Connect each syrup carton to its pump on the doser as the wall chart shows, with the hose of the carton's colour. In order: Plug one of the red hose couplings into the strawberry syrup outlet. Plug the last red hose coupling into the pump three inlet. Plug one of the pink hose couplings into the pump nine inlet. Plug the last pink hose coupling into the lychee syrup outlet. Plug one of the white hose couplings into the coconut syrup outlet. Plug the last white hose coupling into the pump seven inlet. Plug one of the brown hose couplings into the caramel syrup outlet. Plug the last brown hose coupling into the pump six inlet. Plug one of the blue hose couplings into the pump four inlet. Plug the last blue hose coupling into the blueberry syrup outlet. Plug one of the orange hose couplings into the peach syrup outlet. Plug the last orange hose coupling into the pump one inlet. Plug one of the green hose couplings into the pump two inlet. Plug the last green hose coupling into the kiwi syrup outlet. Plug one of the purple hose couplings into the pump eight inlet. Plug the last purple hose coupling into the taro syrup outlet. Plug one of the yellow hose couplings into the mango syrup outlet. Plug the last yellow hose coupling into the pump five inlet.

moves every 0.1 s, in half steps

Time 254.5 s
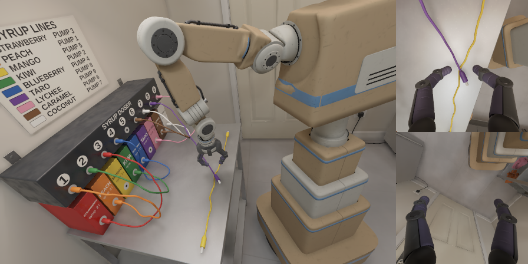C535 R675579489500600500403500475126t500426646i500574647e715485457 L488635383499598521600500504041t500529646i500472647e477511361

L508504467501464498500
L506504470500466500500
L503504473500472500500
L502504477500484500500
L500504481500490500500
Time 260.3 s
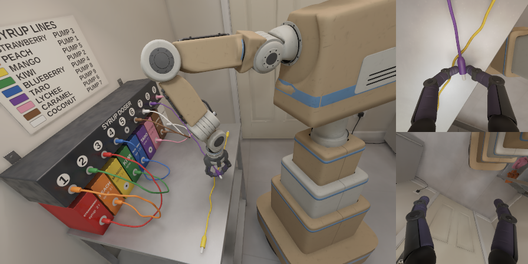C535 R675579489500600500403500475126t500426646i500574647e715485456 L490643377495598520597500523011t500515645i500487646e472523365

L476492496500520500500
L474492495500520500500
L474492495500520500500
L472492496500522500500
L470492496500524500500
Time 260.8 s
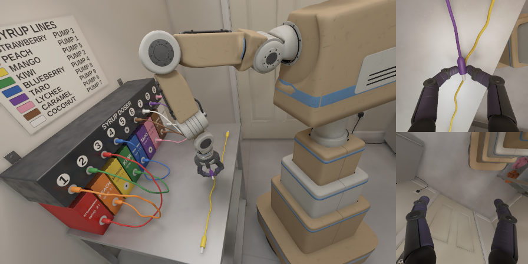C535 R675579489500600500403500475126t500426646i500574647e715485456 L483642376499598520600500503011t500515645i500487646e473518365

L468492495500526500500
L468494495500526500500
L468496495500526500500
L468498495500524500500
L467498497500524500500
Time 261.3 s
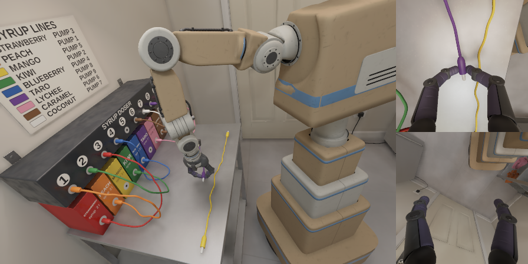C535 R675579489500600500403500475126t500426646i500574647e715485456 L474641375504598520598500480011t500515645i500487646e474516366

L469498498500526500500
L472500496500524500500
L472502496502522501500
L472504494502522501500
L470504496499524502500
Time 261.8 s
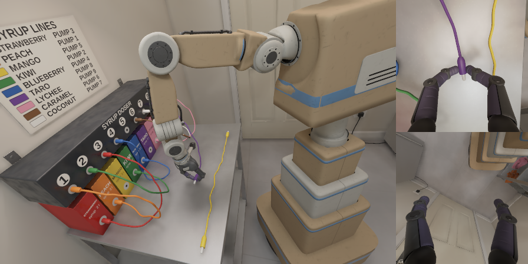C535 R675579489500600500403500475126t500426646i500574647e715485456 L466642374509598519591500459011t500515645i500487646e473518367

L463508496499528502500
L461512495500530500500
L470512496500524500500
L478512496499516502500
L488508498499510502500
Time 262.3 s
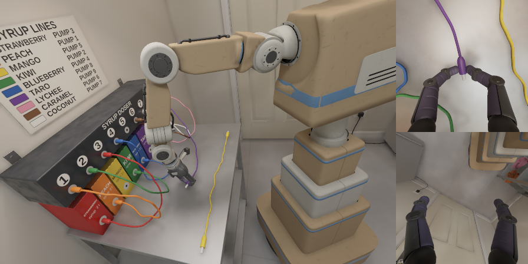C535 R675579489500600500403500475126t500426646i500574647e715485456 L457646373512598517581500441011t500515645i500487646e471524369

L496506499
L501502498500502500500
Lt500493497i500509496
Lt500491497i500512496
Lt500489496i500514494
L501498498t500488495i500516493
hold
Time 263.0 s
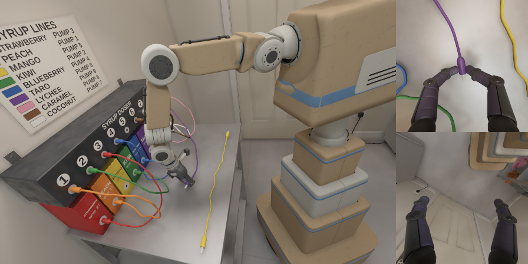C535 R675579489500600500403500475126t500426646i500574647e715485456 L457647373513598516580500440010t500514645i500487646e471525369

Li500517493
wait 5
Li500516493
Lt500495498i500508497
Lt500501500i500499500
Lt500502500i500498500
L503498499t500504500i500496500
Lt500512500i500487500
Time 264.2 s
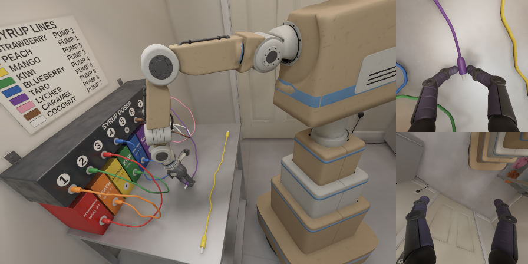C535 R675579489500600500403500475126t500426646i500574647e715485456 L457647373512598516580500440015t500517645i500485646e471525369

Lt500516500i500483500
Lt500516500i500482500
Lt500511500i500486500
Lt500500501i500491501
Lt500495501
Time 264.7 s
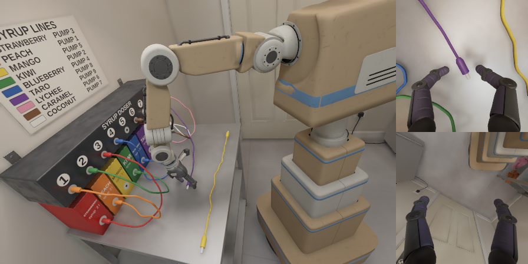C535 R675579489500600500403500475126t500426646i500574647e715485456 L457647373512598516580500440053t500535645i500466646e471525369

Li500498501
Lt500496499i500508499
Lt500490497i500520496
Lt500485495i500528493
L503496499497500501500t500485496i500523494
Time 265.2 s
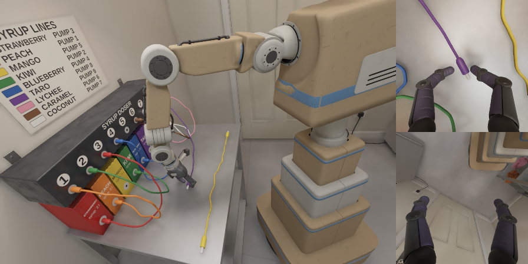C535 R675579489500600500403500475126t500426646i500574647e715485456 L457647373512598516580500440023t500522643i500482643e471525369

L502496501494500504500t500508503i500489504
L503492503488500511500t500514504i500481506
L506490502482500515500t500515504i500480505
L506486502477500517500t500505501i500492501
L504482501474500520500t500499500i500499500
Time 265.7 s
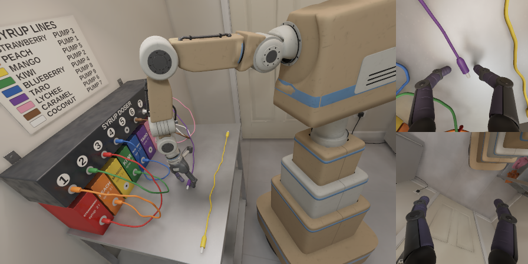C535 R675579489500600500403500475126t500426646i500574647e715485456 L457645374503600504580500440045t500532647i500470647e471520370

L506478502471498524500
L505478504469498523500t500499500
L505478504469500523500
L505480504469500523500
L506482502471500522500
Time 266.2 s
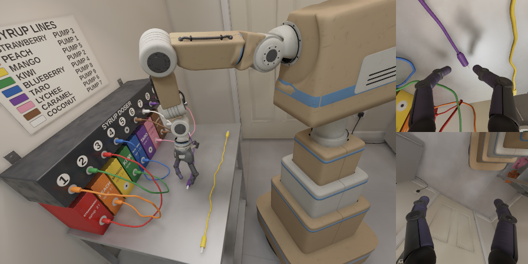C535 R675579489500600500403500475126t500426646i500574647e715485456 L457640374483596477580500440043t500530646i500471647e471520373

L504486501471498522500
L504490501476498519500
L504494501483500513500
L503496499489500507500
L503498499
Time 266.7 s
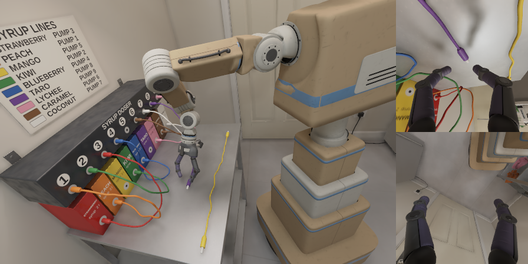C535 R675579489500600500403500475126t500426646i500574647e715485456 L457638374471587460580500441043t500530646i500471647e468532375

hold
hold
hold
hold
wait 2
L506508502499488502500t500494500i500505500
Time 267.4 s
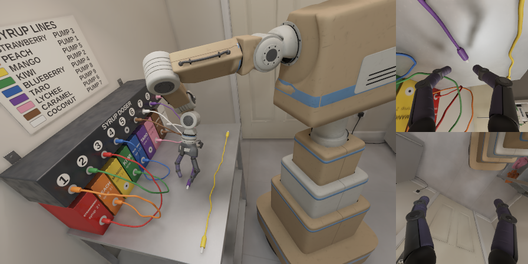C535 R675579489500600500403500475126t500426646i500574647e715485456 L457638374471587460581500441043t500530646i500471647e468533375

L509518505499476502500
L507524505500476500500t500494500i500505500
L505524504500480500500t500494500i500505500
L506520502501488503500t500494500i500505500
L506514500501494503500t500494500i500505500
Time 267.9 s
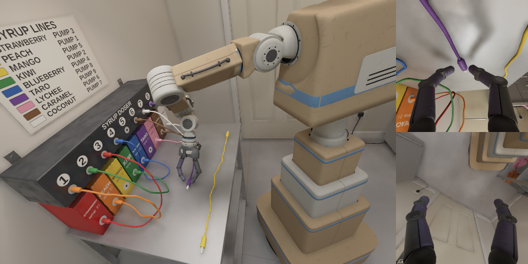C535 R675579489500600500403500475126t500426646i500574647e715485456 L459644376478586455590500456025t500520646i500478647e468543375

L504510499500498500500t500494500i500505500
L502506501t500494500i500505500
L501504498t500494500i500505500
L501504498t500494500i500505500
L503502499t500497498i500506498
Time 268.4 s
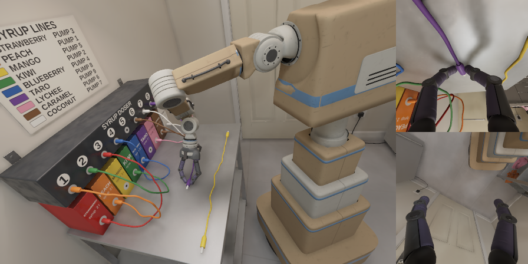C535 R675579489500600500403500475126t500426646i500574647e715485456 L459646376478586454590500457013t500512647i500483647e468545375

Lt500491496i500515494
Lt500486493i500523489
Lt500484493i500524489
Lt500484492
hold
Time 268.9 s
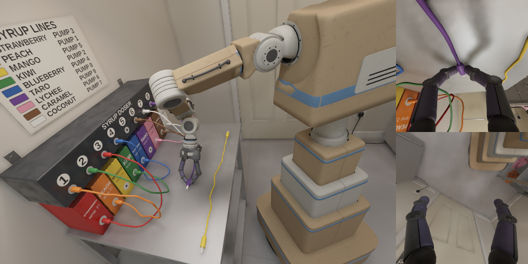C535 R675579489500600500403500475126t500426646i500574647e715485456 L459647376478586454590500457010t500512646i500486646e468545375

L501498498
L500494500
L501490498
L503486499
L503484499
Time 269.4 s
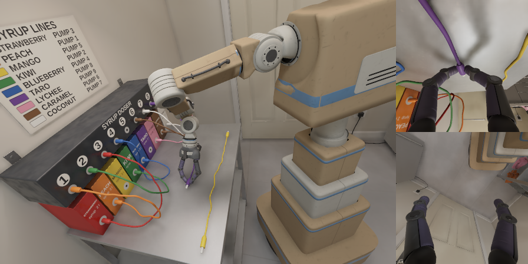C535 R675579489500600500403500475126t500426646i500574647e715485456 L459645376478586455590500457010t500512645i500485646e468544375

L501486498
L501490498
hold
hold
hold
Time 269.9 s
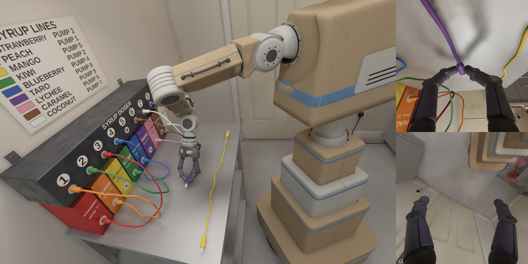C535 R675579489500600500403500475126t500426646i500574647e715485456 L459644376478586455590500457010t500512645i500485646e468542375

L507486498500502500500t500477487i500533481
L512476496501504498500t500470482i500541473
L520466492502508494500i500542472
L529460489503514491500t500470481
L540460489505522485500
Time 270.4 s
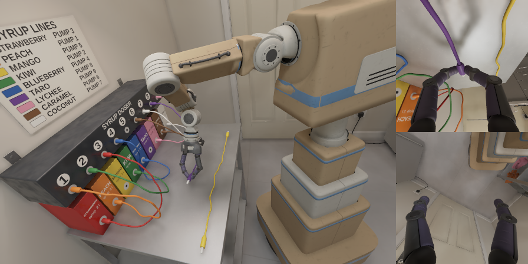C535 R675579489500600500403500475126t500426646i500574647e715485456 L464637375479588458586497449008t500511645i500486645e468534375

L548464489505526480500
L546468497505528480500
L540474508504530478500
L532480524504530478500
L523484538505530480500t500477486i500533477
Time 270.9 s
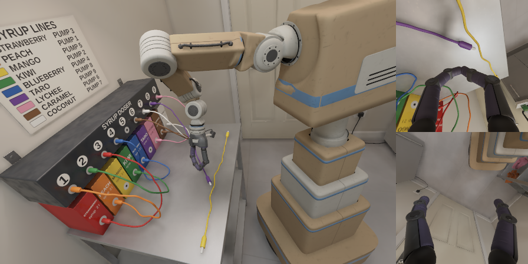C535 R675579489500600500403500475126t500426646i500574647e715485456 L473631376484593466570486430000t500504642i500494642e470521375

L514484551506532483500
L509488548507526487500t500503504i500497504
L506494525i500498504
L502498507501504498500t500501503i500499503
L501498498t500498501i500503501
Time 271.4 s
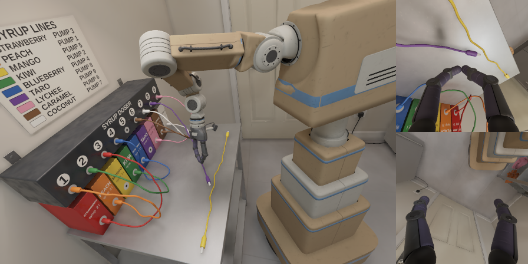C535 R675579489500600500403500475126t500426646i500574647e715485456 L475629386487595472555483418000t500506646i500491647e470521375

Lt500499499i500504499
L503498499500498500500t500496498i500507497
L501500496503492499500t500504499i500498498
L503502492505486498500t500516500i500485500
L503502492507482498500t500522500i500479500
L503502492507482498500t500518500i500482501
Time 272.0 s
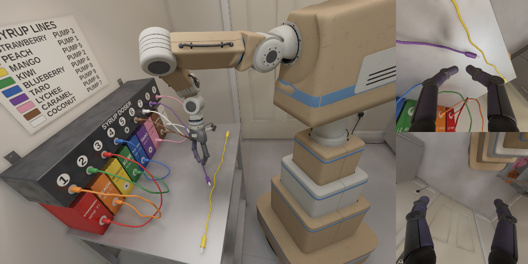C535 R675579489500600500403500475126t500426646i500574647e715485456 L475630385491596473562484423022t500520646i500482646e471519374

L503502492507482498500
L503502491508480496500
L503502491508478496500
L503502491509478499500
L505504491509478499500
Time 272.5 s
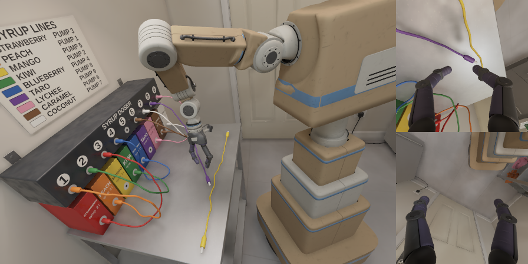C535 R675579489500600500403500475126t500426646i500574647e715485456 L476631383497598479575488435041t500529646i500472647e472515372

L503502491509478499500
L503502491509480499500
L503504491509480499500
L503504491509478499500
L503502491509478499500
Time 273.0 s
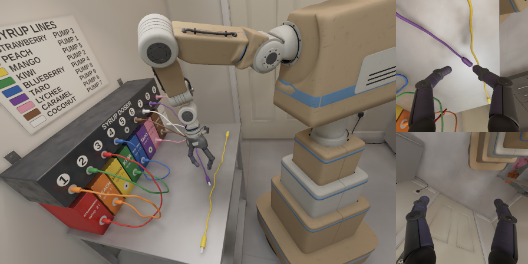C535 R675579489500600500403500475126t500426646i500574647e715485456 L477633381502599486586491450041t500529646i500472647e474512369

L503502491509480499500
L506504489508480501500
L504504489508478501500
L503502491508478501500
L503502491508480501500
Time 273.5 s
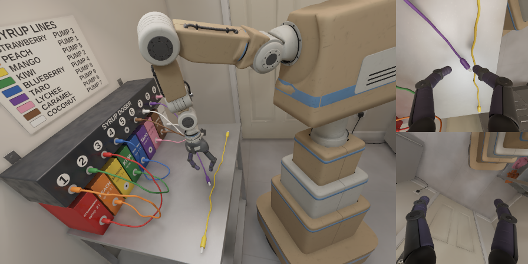C535 R675579489500600500403500475126t500426646i500574647e715485456 L477635379504600494594494467041t500529646i500472647e475511367

L505504491508480501500
L505504491508480503500
L506504489509478503500
L507504487509474503500
L506504489509474503500
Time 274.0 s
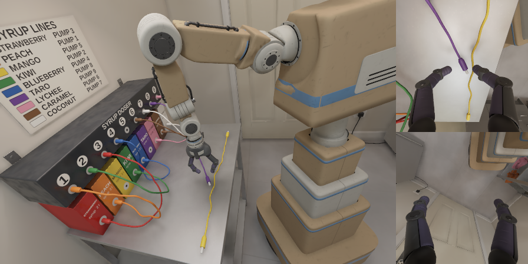C535 R675579489500600500403500475126t500426646i500574647e715485456 L478636377503600502599498484041t500529646i500472647e476511364

L505504491509480503500
L505502493506486502500
hold
L501498498502498501500
hold
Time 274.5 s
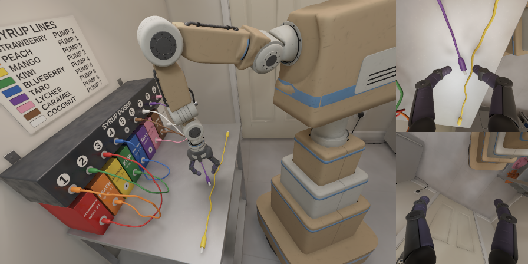C535 R675579489500600500403500475126t500426646i500574647e715485457 L478637376500600507600500498041t500529646i500472647e477511363

hold
L499514497t500495500i500505500
L495530496
L492532497t500495500i500505500
L492522497500498500500t500495500i500505500
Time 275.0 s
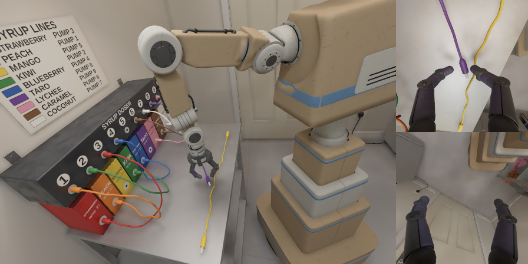C535 R675579489500600500403500475126t500426646i500574647e715485456 L477642376500600507600500498033t500525646i500475647e475517363

L492514497t500495500i500505500
L493510495t500495500i500505500
L495506496t500498500i500505500
L494504498t500502500i500505500
L498504499t500502500i500505500
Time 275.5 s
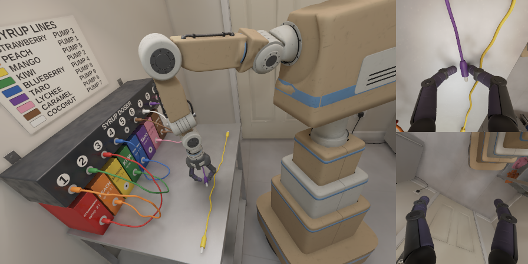C535 R675579489500600500403500475126t500426646i500574647e715485456 L475646375500600507600500499020t500520646i500483647e473520364

L501504498i500505500
Li500505500
Li500505500
Li500505500
L503500499i500505500
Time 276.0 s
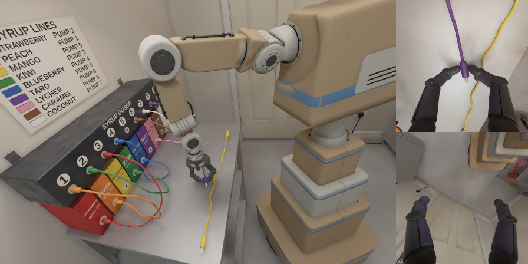C535 R675579489500600500403500475126t500426646i500574647e715485456 L475646375500600507600500499015t500521646i500490647e473520364

Li500505500
Lt500494498i500507497
L504498499t500487496i500515492
L504494499t500482493i500521487
L503488499t500484494i500521489
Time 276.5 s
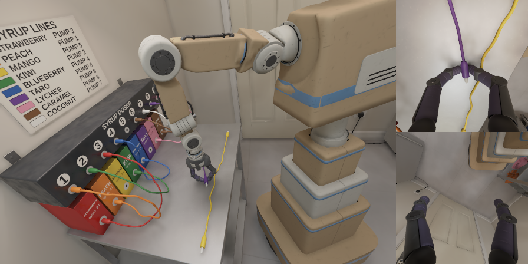C535 R675579489500600500403500475126t500426646i500574647e715485456 L475646375500600507600500499010t500519646i500493646e473520364

L501484498t500484494i500521489
L503484499
L503488499
hold
hold
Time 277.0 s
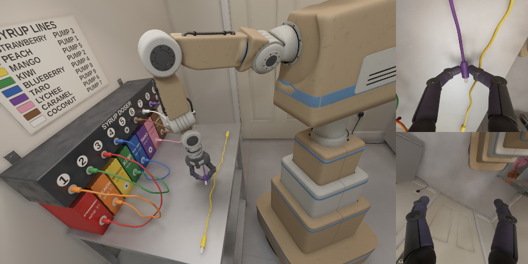C535 R675579489500600500403500475126t500426646i500574647e715485456 L475644375500600507600500499010t500519645i500493646e474518364

hold
L496496499500506500500
L488494498499514502500
L478494496497522501500
L470496496497528501500
